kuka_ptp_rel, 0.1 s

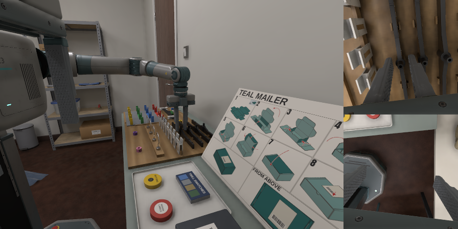R joints -17 128 20 121 122 -71 38, 457 -393 276, 0 0 -100, 0 -100 0, 128. L joints 87 29 -95 81 -92 83 -23, 694 167 52, 0 0 -100, 97 24 0, 30. Torso joints 708. Base. Camera 612 -589 352, 5 96 -29, 100 -6 -3

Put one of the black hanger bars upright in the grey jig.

L: PTP_REL {A1 -0.15, A2 -0.06, A3 -0.03, A4 -0.18, A5 -0.09, A6 -0.12, A7 -0.10}
